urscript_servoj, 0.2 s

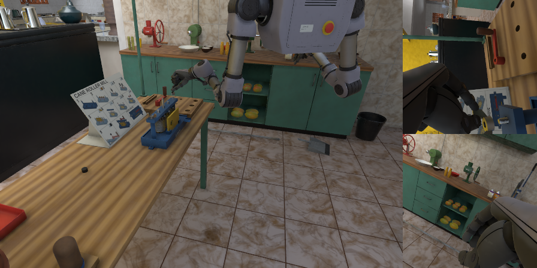R joints -8 18 135 0 -72 40, 457 -328 320, 37 15 -92, 87 -41 29, 14, tips 15 32 124, 22 61 125, 5 61 125, -11 40 66, -27 38 60. L joints -3 5 99 -51 -64 9, 440 445 206, -10 76 -65, -97 -22 -10, 1, tips 15 -34 124, 21 -54 126, 5 -45 63, -12 -43 56, -28 -40 51. Torso joints 562. Base. Camera -895 624 645, 85 -22 -48, -25 -97 1
servoj([-0.1474, 0.3063, 2.3571, 0.0059, -1.2526, 0.7041]) # right
rq_move(219) # right
set_thumb([0.015, 0.032, 0.124]) # right
set_index([0.022, 0.061, 0.125]) # right
set_middle([0.005, 0.061, 0.125]) # right
set_ring([-0.011, 0.040, 0.066]) # right
set_little([-0.027, 0.038, 0.060]) # right
servoj([-0.0575, 0.0801, 1.7322, -0.8891, -1.1110, 0.1587]) # left
rq_move(253) # left
set_thumb([0.015, -0.034, 0.124]) # left
set_index([0.021, -0.054, 0.126]) # left
set_middle([0.005, -0.045, 0.063]) # left
set_ring([-0.012, -0.043, 0.056]) # left
set_little([-0.028, -0.040, 0.051]) # left
set_torso([0.562])
set_base([0.000, 0.000, 0.0000])

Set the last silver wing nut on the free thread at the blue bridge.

servoj([-0.1489, 0.3067, 2.3581, 0.0058, -1.2525, 0.7047]) # right
set_little([-0.027, 0.038, 0.059]) # right
servoj([-0.0400, 0.0837, 1.7214, -0.8529, -1.1402, 0.1155]) # left
rq_move(255) # left
set_thumb([0.019, -0.051, 0.118]) # left
set_index([0.020, -0.038, 0.118]) # left
